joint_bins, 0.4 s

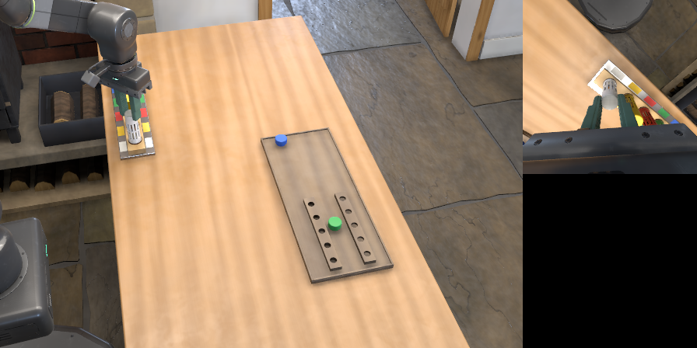R joints -46 28 96 0 56 3, 401 264 107, 0 0 -100, -69 73 0, 24. Torso joints 449. Base. Camera 360 -895 1040, 20 68 -71, 96 -28 0

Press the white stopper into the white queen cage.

128 124 126 127 133 129 96 128 128 128 128
